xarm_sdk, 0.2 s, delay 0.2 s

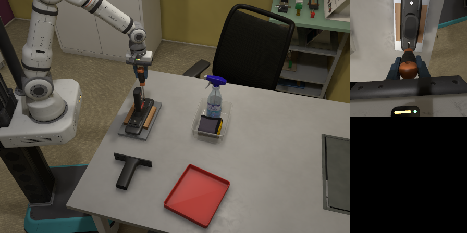R 470 131 229, 1 1 -100, -98 19 -1, 32. Base. Camera 551 -1079 1199, 4 69 -72, 100 -7 -1
arm.set_servo_cartesian([470.1, 130.7, 229.3, -179.6, 0.5, -101.1])
arm.set_gripper_position(244)
base.move(0.0, 0.0, 0.0)

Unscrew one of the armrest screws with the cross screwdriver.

arm.set_servo_cartesian([470.5, 132.5, 220.7, -179.7, 0.0, -76.9])
arm.set_gripper_position(169)
